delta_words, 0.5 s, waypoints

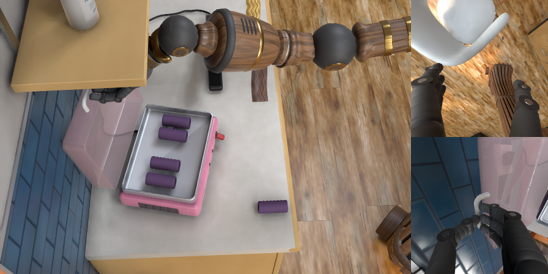R -271 843 644, -81 59 -3, 59 80 -12, 0, tips 0 -8 143, 23 8 146, 0 8 146, -23 6 145. L 774 880 34, 0 100 0, -73 0 69, 126, tips 0 76 145, 23 -74 147, 0 -74 147, -23 -74 147. Camera 1155, -4 86 52, 100 4 0

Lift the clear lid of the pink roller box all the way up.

R left 13 up 2 away 2 tipaway 0 open 18t500487502i500512500m500510500r500513501 L right 0
